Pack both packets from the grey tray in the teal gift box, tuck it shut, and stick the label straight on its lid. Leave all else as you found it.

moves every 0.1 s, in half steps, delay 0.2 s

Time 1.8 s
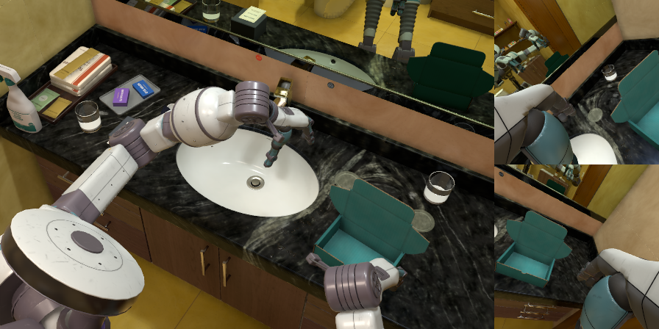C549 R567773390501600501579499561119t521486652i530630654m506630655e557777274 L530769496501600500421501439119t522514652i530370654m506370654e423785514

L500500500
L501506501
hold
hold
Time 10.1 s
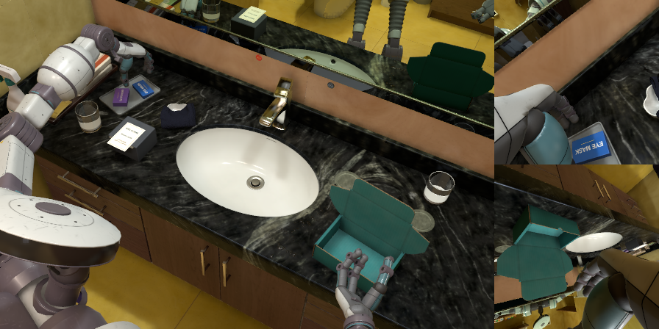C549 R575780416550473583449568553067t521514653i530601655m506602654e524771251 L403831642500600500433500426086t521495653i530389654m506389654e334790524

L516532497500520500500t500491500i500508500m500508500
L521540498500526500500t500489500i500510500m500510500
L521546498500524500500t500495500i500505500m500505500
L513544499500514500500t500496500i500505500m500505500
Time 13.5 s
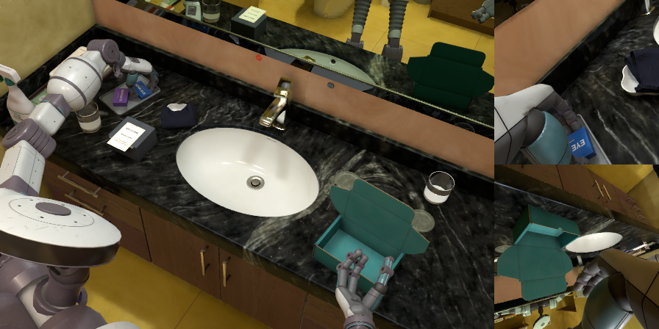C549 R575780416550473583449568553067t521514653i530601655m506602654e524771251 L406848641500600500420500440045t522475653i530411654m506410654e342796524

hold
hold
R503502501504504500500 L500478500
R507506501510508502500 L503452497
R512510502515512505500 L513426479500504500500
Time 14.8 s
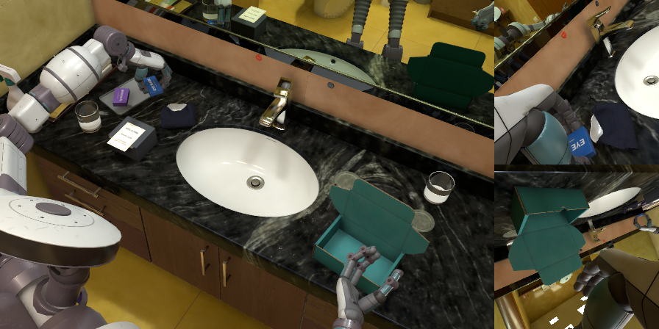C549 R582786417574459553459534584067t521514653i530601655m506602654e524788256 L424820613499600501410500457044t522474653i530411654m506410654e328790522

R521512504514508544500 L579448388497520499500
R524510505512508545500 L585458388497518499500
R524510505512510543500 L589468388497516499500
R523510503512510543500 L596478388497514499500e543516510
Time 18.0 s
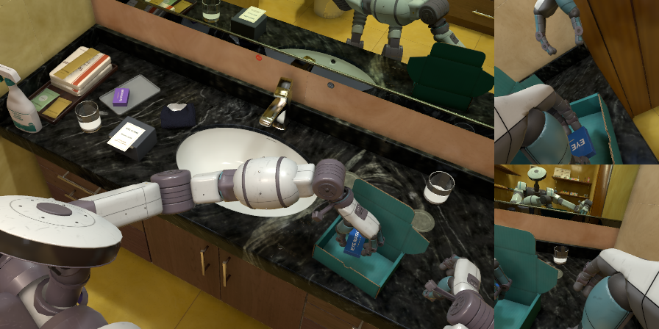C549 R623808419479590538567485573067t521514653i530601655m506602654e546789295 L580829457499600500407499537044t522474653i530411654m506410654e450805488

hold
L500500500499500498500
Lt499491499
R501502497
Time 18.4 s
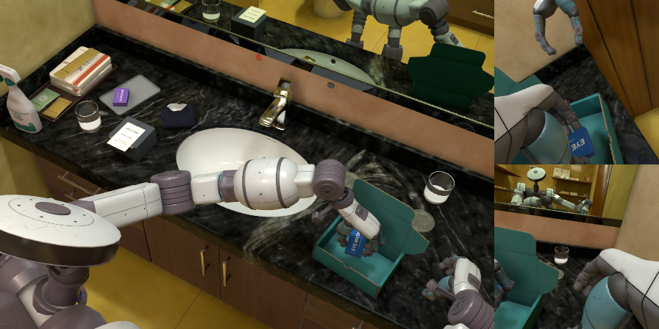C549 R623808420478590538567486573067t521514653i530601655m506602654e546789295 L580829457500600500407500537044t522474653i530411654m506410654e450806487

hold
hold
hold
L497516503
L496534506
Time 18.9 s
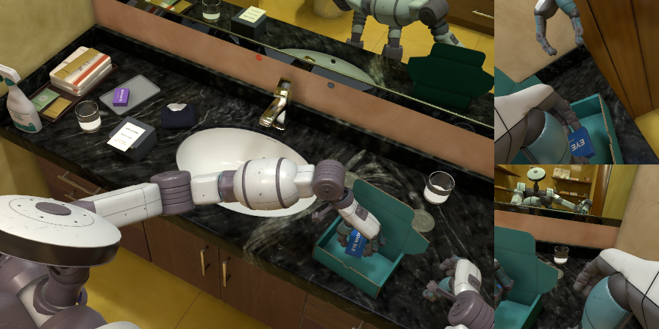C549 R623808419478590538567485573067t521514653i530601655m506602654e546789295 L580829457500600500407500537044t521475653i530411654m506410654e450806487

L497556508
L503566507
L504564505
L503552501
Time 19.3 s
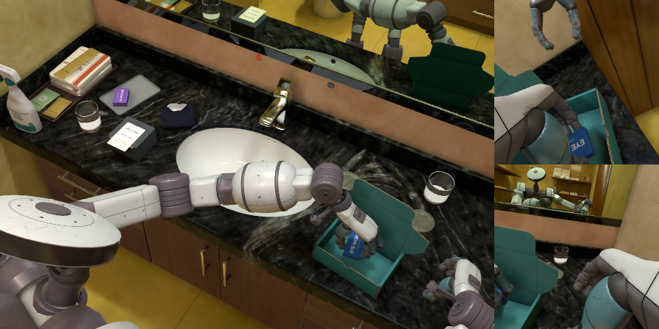C549 R623808419478590538567485573067t521514653i530601655m506602654e546789295 L580835458500600500407500537044t521475653i530411654m506410654e448809487

L501538502t501491499
L501528502
L500514500
hold
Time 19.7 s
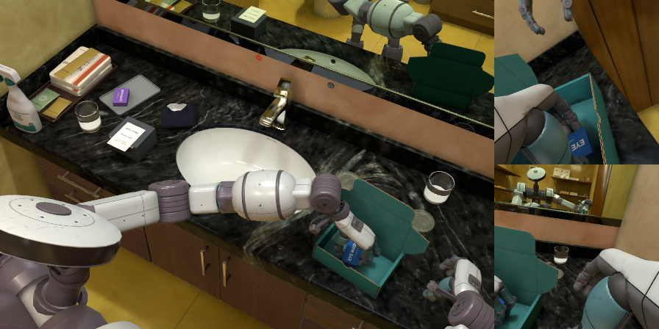C549 R623808419478590538567486573067t521514653i530601655m506602654e546789295 L580846459500600500407500537044t521475653i530411654m506410654e447814485

L500504500
hold
L500504500501500502500t501493499i500504499m500503499
L500502500t500498500i500501500m500501500
L500500500500500500500t500501500i500499500m500499500
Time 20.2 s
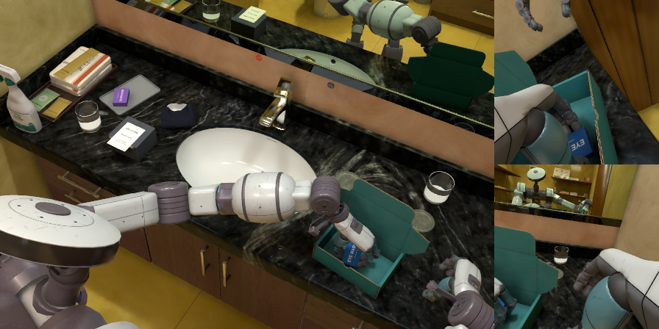C549 R623808419478590538567485573067t521514653i530601655m506602654e546789295 L580848459500600500407500537044t521475653i530411654m506410654e447814484

hold
L498496501t500501500i500499500m500499500e497496508
Re501494497 L497476499i500499500m500499500e500486511
L497450499t500503500i500497500m500497500
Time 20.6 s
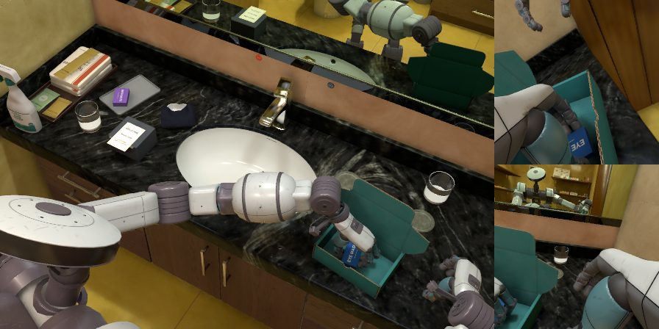C549 R623808419478590538567486573067t521514653i530601655m506602654e546789295 L580848459500600500407500537047t521476653i530410654m506409654e447814484

L496414500499498498500t500506500i500493500m500493500
L487394505500494500500t500509500i500490500m500491500
R500500500 L469386524500490500500t500510500i500489500m500489500
L446394547498484501500t500511500i500489500m500489500
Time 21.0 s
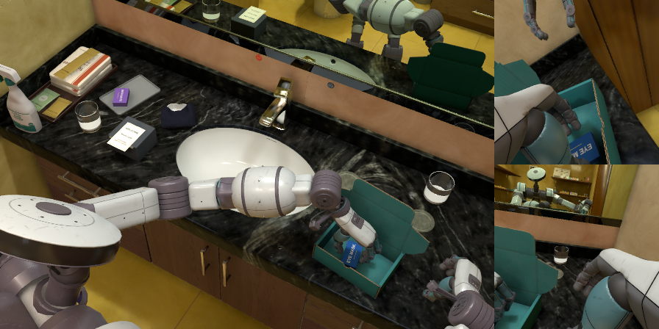C549 R623808419478590538567486573067t521514653i530601655m506602654e546788295 L580839459500600500407500537053t521479653i530406654m506405654e447810487

L420426573498484501500t500511500i500489500m500489500e439484567
L403458589499490503500
L394484597499494503500
L392496598499496503500
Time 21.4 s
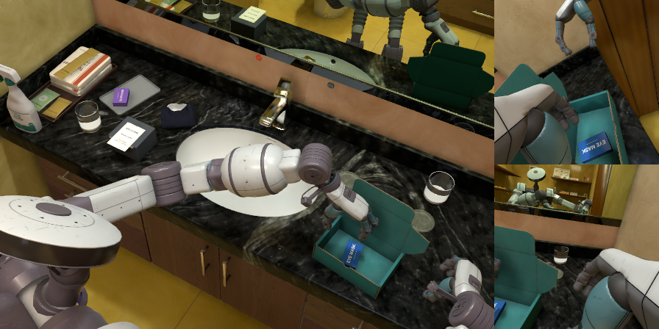C549 R623808419478590538567485573067t521514653i530601655m506602654e546788295 L570818467501600500404501528080t521492653i530392654m506391654e441805496

L392502598501496502500
L390502599501496502500
L389504597e388504550
L390504599498498501500
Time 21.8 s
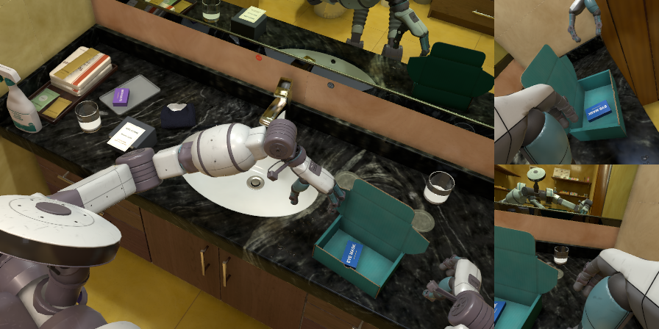C549 R623808419478590538567485573067t521514653i530601655m506602654e546788295 L548815487501600500403501524088t521496653i530388654m506388654e421807509

L390504599499498503500
L391504601499496503500
L392504598499496503500
L392504598
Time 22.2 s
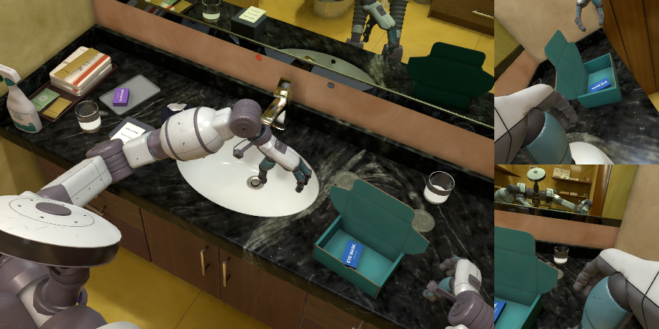C549 R623808419478590538567485573067t521514653i530601655m506602654e546788295 L526816507501600500403501522088t521496653i530388654m506388654e398808518

L391502596499498503500
L392502598501496502500
L392500598500496500500e398476511
L391502596500496500500e402472509
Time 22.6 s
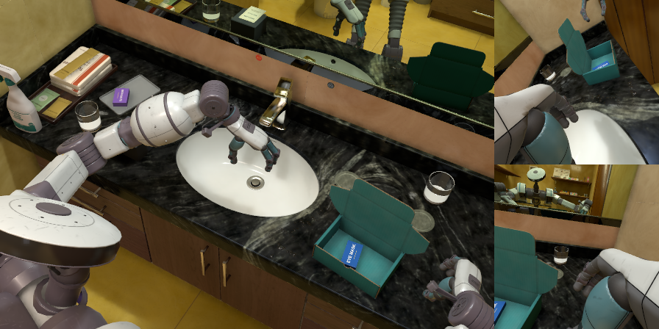C549 R623808419478590538567485573067t521514653i530601655m506602654e546788295 L503816527500600500402500520088t521496653i530388654m506388654e376807523

L391502596
L393502595499496503500
L394500597
L393500595501496502500
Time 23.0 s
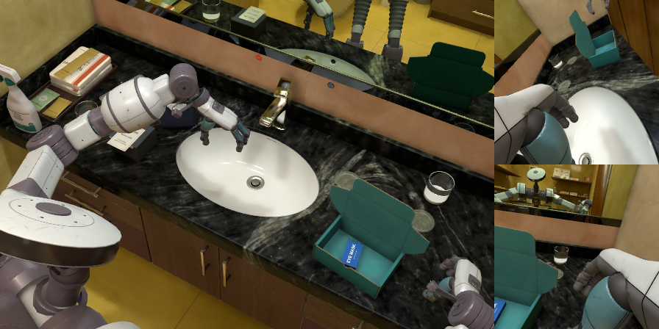C549 R623808419478590538567485573067t521514653i530601655m506602654e546789295 L481817547501600500402501518088t521496653i530388654m506388654e355802524

L393502595
L393500595500496500500
L393502595e448468496
L393502595501496502500e455466497
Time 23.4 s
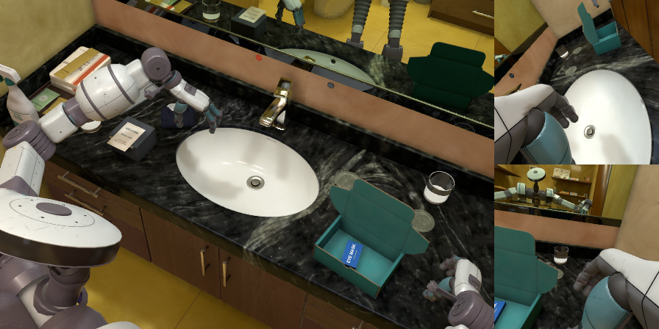C549 R623808419478590538567485573067t521514653i530601655m506602654e546789295 L459817567500600500401500516088t521496653i530388654m506388654e340797523

L394500597
L393502595501496502500
L393502595
L393502595501496502500
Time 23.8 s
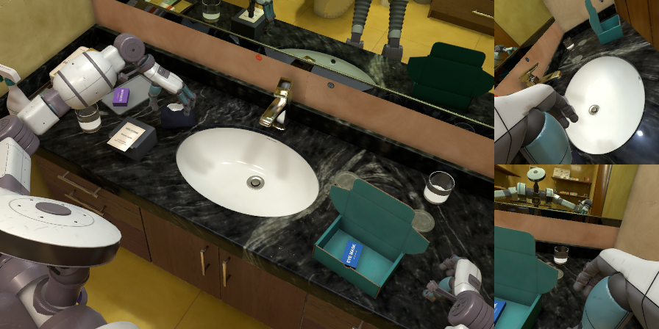C549 R623808419478590538567485573067t521514653i530601655m506602654e546788295 L437817587501600500401501513088t521496653i530388654m506388654e331791522

L395502595501496502500
L395502595501496502500
L395508595501496502500e529474516
L396520594502494504500e538470519
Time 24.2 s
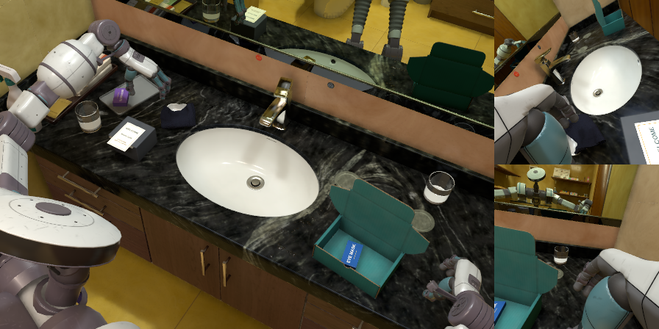C549 R623808419478590538567485573067t521514653i530601655m506602654e546788295 L415817606501600500401501511088t521496653i530388654m506388654e330788523

L406542586502488504500
L421562570502484504500
L447568549502486504500
L469556530503488503500
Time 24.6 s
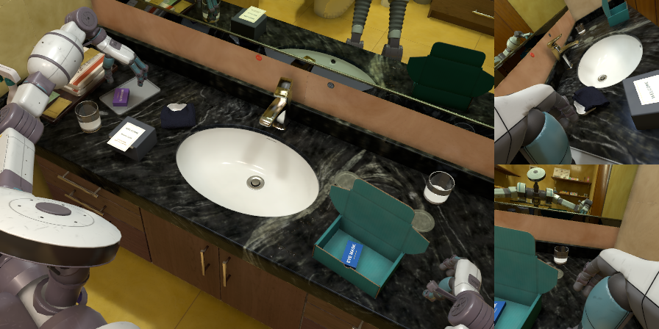C549 R623808419478590538567485573067t521514653i530601655m506602654e546788295 L394821625501600499400501506088t521496653i530388654m506388654e337783527

L490532513
hold
hold
hold
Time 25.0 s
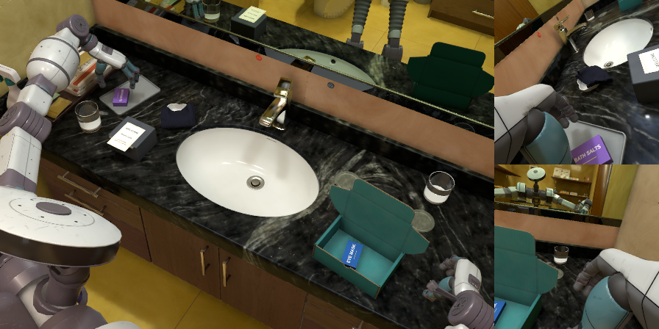C549 R623808419478590538567486573067t521514653i530601655m506602654e546788295 L385833633501600500400501498088t521496653i530388654m506388654e341783528

hold
hold
L498522501t500497500i500504500m500504500
L496542502t500495500i500506500m500505500
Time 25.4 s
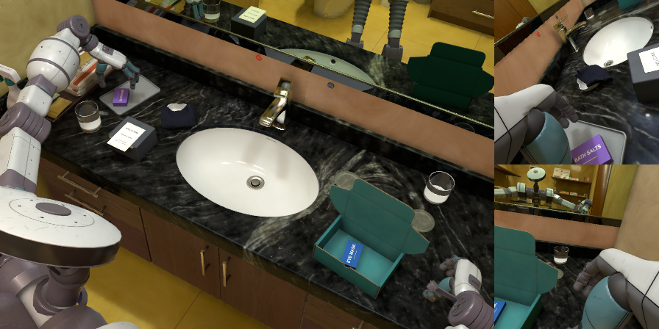C549 R623808419478590538567485573067t521514653i530601655m506602654e546788295 L386832632500600500400500498088t521496653i530388654m506388654e341783527

L497560503i500506500m500505500
L497564503t500496500i500506500m500505500
L498554501t500496500i500506500m500505500
L500538500t500496500i500506500m500505500
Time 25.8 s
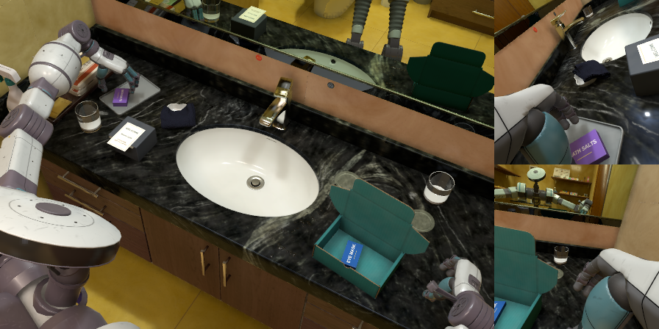C549 R623808419478590538567485573067t521514653i530601655m506602654e546788295 L385840633500600500400500498079t521492653i530393654m506392654e343785527

L500516500t500496500i500505500m500505500
Lt500496500i500505500m500505500
Lt500496500i500505500m500505500
Lt500496500i500505500m500505500
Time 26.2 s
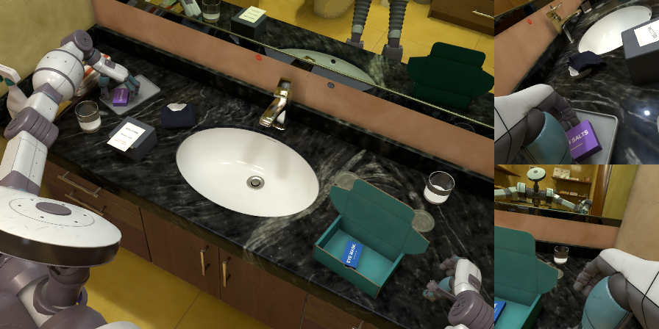C549 R623808419478590538567486573067t521514653i530601655m506602654e546788295 L385848633500600500400500498068t521488653i530401654m506398655e345788527

Lt500496500i500500501m500505500
Lt500496500i500498500m500505500
Lt500496500i500498500m500505500
Lt500496500m500501500
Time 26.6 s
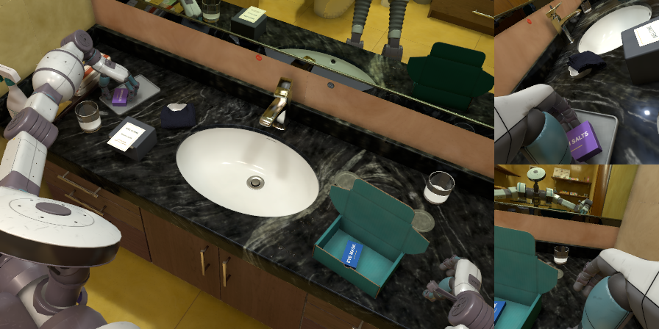C549 R623808419478590538567486573067t521514653i530601655m506602654e546788295 L385848633500600500400500498058t521483653i530405655m506405655e345788527

Lt500495500m500499500
Lt500495500
Lt500498500i500502500m500502500
Lt500495499i500505499m500504499
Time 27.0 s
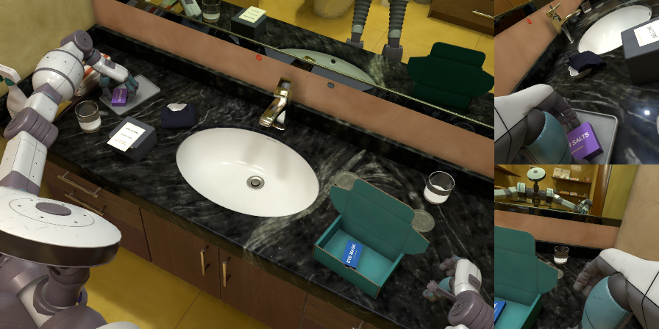C549 R623808419478590538567486573067t521514653i530601655m506602654e546788295 L385848633500600500400500498053t521478653i530403655m506407655e345788527

Lt501493499i500506499m500506499
hold
Lt500492499i500505500m500506499
L500500500t500491499
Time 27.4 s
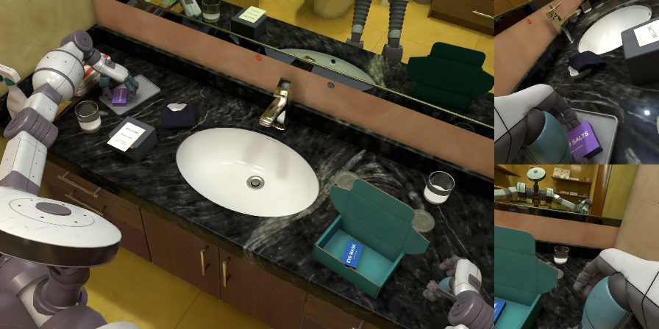C549 R623808419478590538567486573067t521514653i530601655m506602654e546788295 L385848633500600500400500498049t522476653i530407654m506408655e345788527

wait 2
R501500502 L500480500
L501456497
R501502502 L513430484500502500500
R501502502 L528422464500504500500e441494488
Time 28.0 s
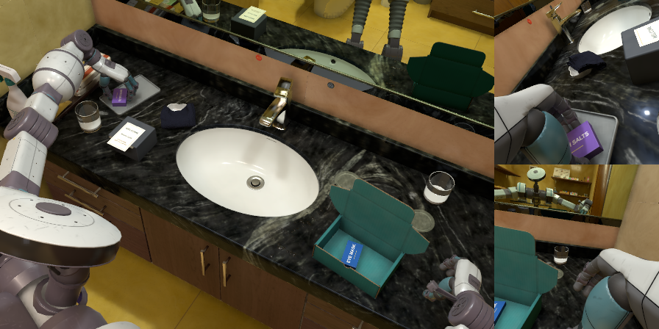C549 R623808419478590538567486573067t521514653i530601655m506602654e546788295 L385847633500600500400500498048t522476653i530408654m505409655e345788527

R502502504 L550428438500506500500e423502478
R502500504 L566442415498508501500e419504469
R500502504 L579452399497508499500t499491498e426500473
R502504506 L582452396499508498500
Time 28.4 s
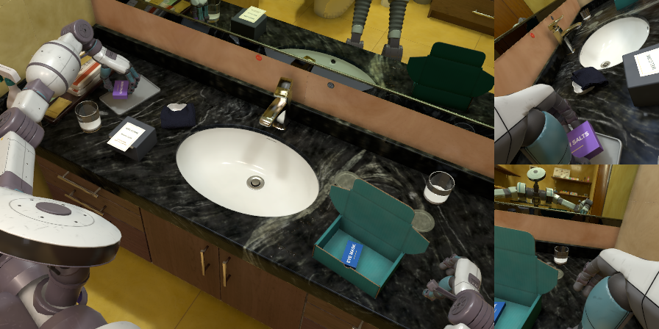C549 R623809420478590538567486573067t521514653i530601655m506602654e546789296 L390833626499600501400499500048t522476653i530408654m505409655e333787525

R503504507500498500500 L584452395498510496500
R503502507 L584452395497510497500
R502504510 L584456397497508497500
R502506510 L587460398497508499500e490490498
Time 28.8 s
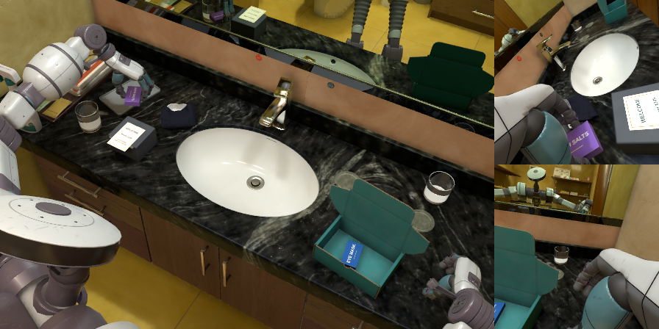C549 R624809421478590538567486573067t521514653i530601655m506602654e547789297 L406823605499600501400499506048t521476653i530408654m505409655e320786520

R502504510 L591466398497508499500e503500501
R505504511500498500500 L597470400498506496500
R505506511 L599480401498506496500
R504504514 L603486404
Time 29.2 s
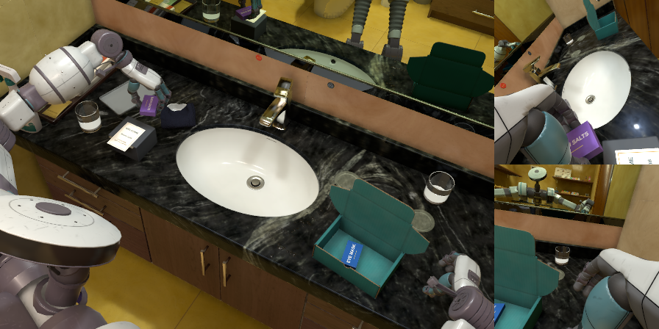C549 R624810423478590538567486573067t521514653i530601655m506602654e547790299 L424814584498600501401498512048t521476653i530408654m505408655e318784519

R504504514502498499500 L604492406497504499500
R504506516 L606494407497504499500
R504508516 L606496407e569532514
R504506516 L606496407499504498500
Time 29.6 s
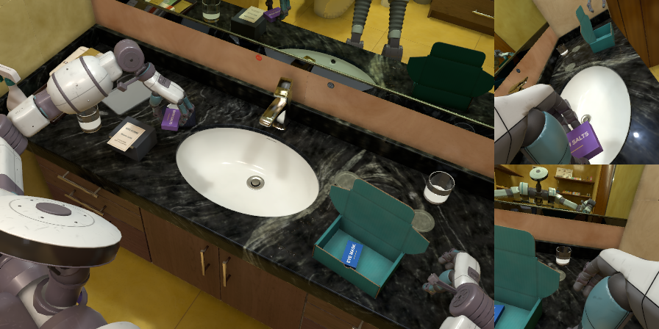C549 R625811426477590538565485574067t521514653i530601655m506602654e548791302 L444811564499600500401499515048t521476653i530408654m505408655e326790521

R504506516500498500500 L604496408
R504506516 L604496408499504498500
R505508517500498500500 L605496410
R504508516 L605496410500504500500
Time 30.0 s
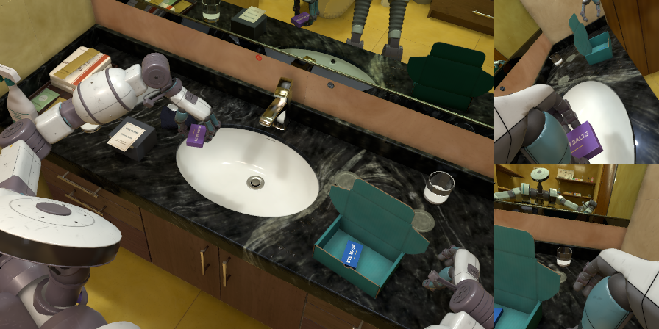C549 R626812429477590538565485575067t521514653i530601655m506602654e548791306 L466810545499600500401499517048t521476653i530408654m505408655e341797524

R504508516502498499500 L606496407
R504506516 L606496407499504498500
R504506514500498500500 L604496408e603514493
R503504512 L604498408501504497500
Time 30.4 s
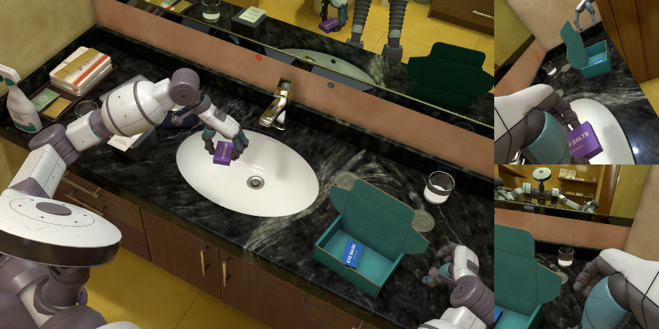C549 R627814432476589538564485576067t521514653i530601655m506602654e549792310 L488809526499600500402499519048t521476653i530408654m505408655e362803525

R503504512 L605500410502504499500
R503506512 L608506411500504500500
R505504511502498499500 L609508415499504498500
R504504509 L610516416499506498500
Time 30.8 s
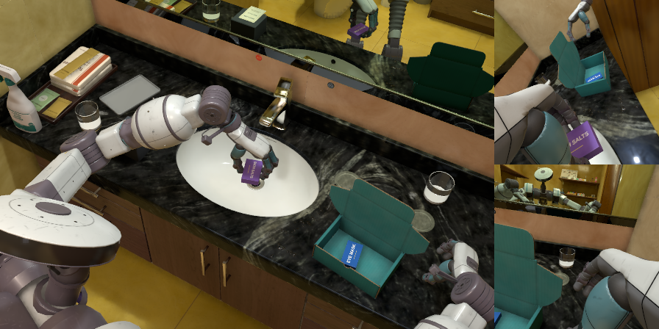C549 R627815435476589537563485576067t521514653i530601655m506602654e549793313 L509809507499600500402499522048t521476653i530408654m505408655e385806522

R501502508 L611524423501508497500
R501502508 L612530426501508497500
R501502508 L614536430501508497500
R503504507500498500500 L614542432499508498500t498491499e597500448
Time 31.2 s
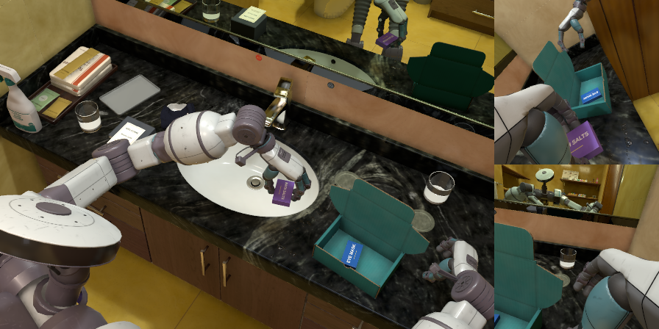C549 R628816437476589538562484577067t521514653i530601655m506602654e550793315 L532812490499600500403499526048t521476653i530408654m505408655e408807515

R502504506 L615544434499508498500e594496445
R502502506 L613542434501508497500
R500502504 L612542435501508497500
L604538438501508497500
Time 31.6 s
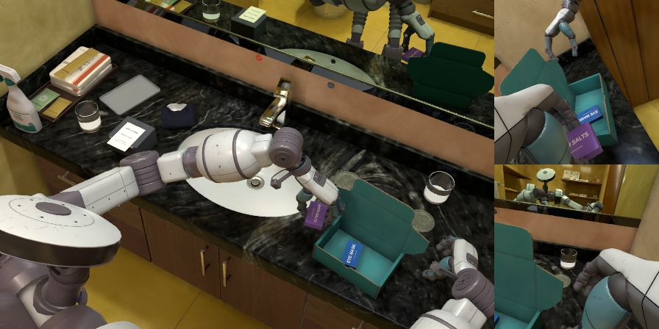C549 R628816439475589538561484577067t521514653i530601655m506602654e550793317 L555820476499600499405499531048t520476653i530408654m505408655e429807504

R501500502 L584532451501506497500
L558524469501504497500
R499500503 L529512487t501491499m501506498
hold
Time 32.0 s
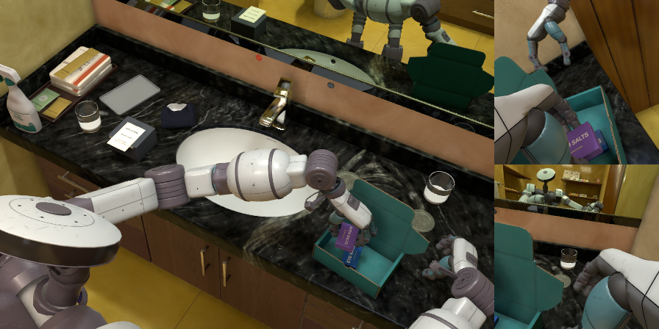C549 R629817439475589538561484577067t521514653i530601655m506602654e550793318 L576828463499600500407499537048t520476653i530408654m505408655e447805491

hold
hold
L502518506
L504540509
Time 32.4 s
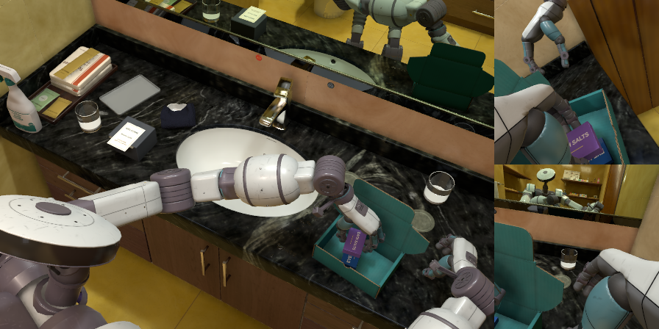C549 R628817440475589538561484577067t521514653i530601655m506602654e550793318 L580829461500600500407500537048t521477653i530408654m506409655e450805488

L504560509
L505562507
L503552503
L503536501
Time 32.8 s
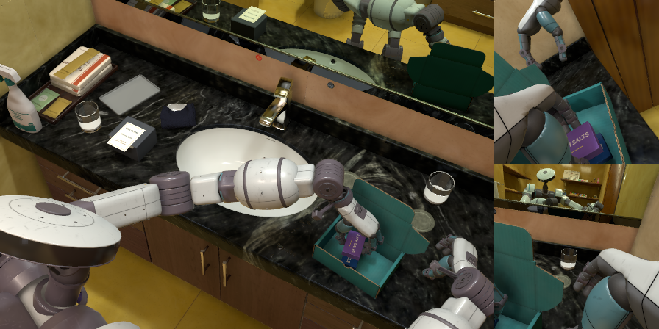C549 R629817440475589538561484577067t521514653i530601655m506602654e550793318 L581836462500600500407500537048t521477653i530408654m506409655e449808487

L500518500
hold
hold
hold
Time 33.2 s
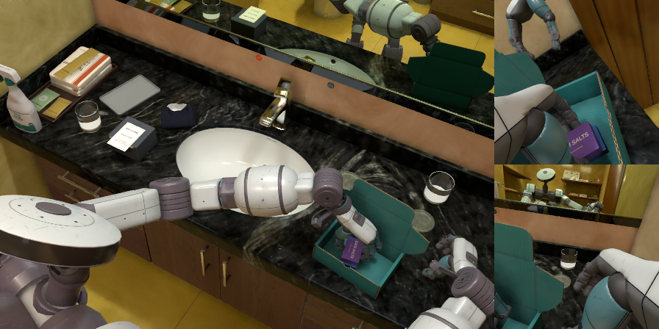C549 R629817440475589538561484577067t521514653i530601655m506602654e550793318 L582844463500600500407500537048t521477653i530409654m506409654e448811485

Lt500495500i500502500m500503500
Lt500499500i500500501m500501500
Lt500501500i500499500m500499500
hold
Lt500501500i500499500m500499500
Lt500501500i500498500m500499500
Lt500505500i500495500m500494500
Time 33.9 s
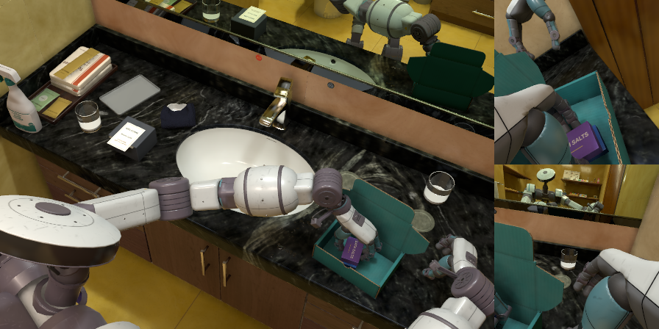C549 R628817440475589538561484577067t521514653i530601655m506602654e550793318 L581844463500600500407500537051t521478653i530407655m506407655e448811485

Lt500508500i500492500m500490500
Lt501506500m500492500
hold
hold
